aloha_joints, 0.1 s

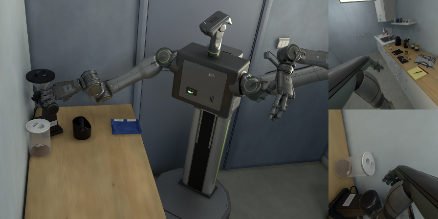R joints 32 44 113 -5 -110 1, 629 -595 238, -9 -67 -74, 94 -29 15, 94, tips 18 0 148, 25 112 149, 5 112 149, -15 113 145, -33 114 127. L joints 40 124 130 102 -75 96, 436 414 525, 29 -28 -92, -76 -65 -4, 114, tips 18 13 147, 28 -124 148, 8 -124 149, -12 -48 79, -26 -46 71. Torso joints 738. Camera 1806 666 1300, -75 -39 -53, -52 85 10
[0.692, 2.159, 2.277, 1.786, -1.306, 1.669, 1.00, 0.018, 0.013, 0.147, 0.028, -0.124, 0.148, 0.008, -0.124, 0.149, -0.012, -0.048, 0.079, -0.026, -0.046, 0.071, 0.567, 0.776, 1.969, -0.091, -1.913, 0.010, 0.82, 0.018, 0.000, 0.148, 0.025, 0.112, 0.149, 0.005, 0.112, 0.149, -0.015, 0.113, 0.145, -0.033, 0.114, 0.127, 0.738]

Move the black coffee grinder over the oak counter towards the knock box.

[0.692, 2.158, 2.277, 1.786, -1.308, 1.670, 1.00, 0.018, 0.013, 0.147, 0.028, -0.124, 0.148, 0.008, -0.124, 0.149, -0.012, -0.048, 0.079, -0.025, -0.046, 0.071, 0.542, 0.739, 1.917, -0.195, -1.891, -0.076, 0.82, 0.018, 0.000, 0.148, 0.025, 0.111, 0.149, 0.005, 0.112, 0.149, -0.015, 0.113, 0.145, -0.033, 0.114, 0.128, 0.738]
